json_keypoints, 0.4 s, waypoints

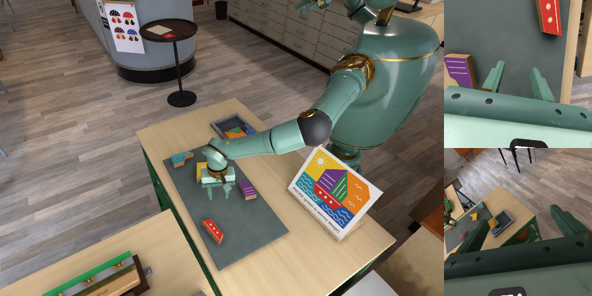R 417 -129 480, 65 58 -50, 61 -79 -12, 110. L 267 672 76, -5 6 -100, 72 69 0, 47. Base. Camera -84 1096 849, 44 -56 -70, -79 -61 -1
{"right": {"points": [339.0, -198.1, 539.8, 377.5, -78.0, 487.7, 456.3, -180.2, 472.5]}, "left": {"points": [272.7, 665.7, 195.5, 291.1, 695.8, 75.9, 242.7, 649.1, 75.7]}, "base": [0.0, 0.0, 0.000]}

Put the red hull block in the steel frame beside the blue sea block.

{"right": {"points": [338.9, -198.1, 539.2, 377.4, -78.0, 487.1, 456.2, -180.2, 471.8]}, "left": {"points": [234.8, 756.5, 186.7, 245.8, 788.6, 66.8, 225.6, 724.4, 66.6]}}
